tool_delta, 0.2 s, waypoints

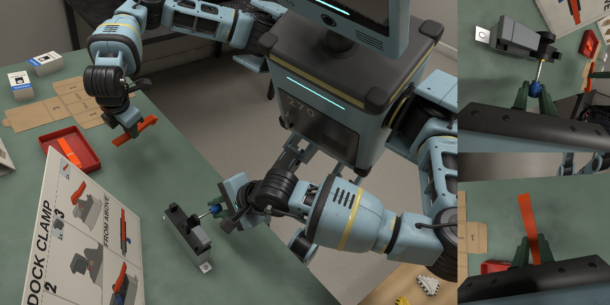R -191 674 755, 15 94 30, 78 8 -62, 19. L 46 684 524, -50 78 37, -48 -61 63, 20. Base. Camera 772, 8 69 72, 99 -11 0

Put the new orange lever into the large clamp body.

R499511493495502517481 L500500500500500500480 B500500500
